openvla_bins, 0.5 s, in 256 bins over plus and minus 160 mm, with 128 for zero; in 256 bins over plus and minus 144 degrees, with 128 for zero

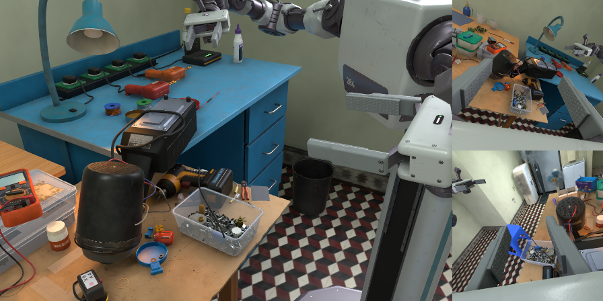R -60 -253 921, -10 67 -74, -98 6 19, 53. L 143 -34 492, -78 -18 60, 58 -56 59, 104. Camera 639, -1 -87 -49

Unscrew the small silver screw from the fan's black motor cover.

84 188 95 137 141 122 27 128 128 129 128 128 128 255
